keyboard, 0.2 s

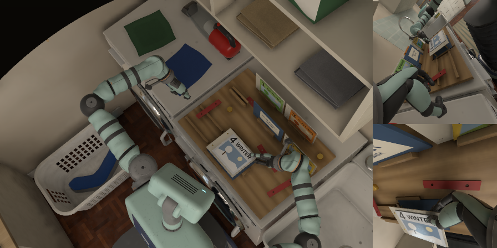R 55 1568 470, -93 7 35, 5 100 -6, 0, tips 13 32 104, 17 45 105, 4 45 105. L -229 1532 734, -1 100 0, -89 -1 46, 17, tips 14 -18 90, 14 -60 91, 5 -36 63. Base. Camera 2485, -12 92 36, 99 13 0

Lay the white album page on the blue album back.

R> f5 k1 l1
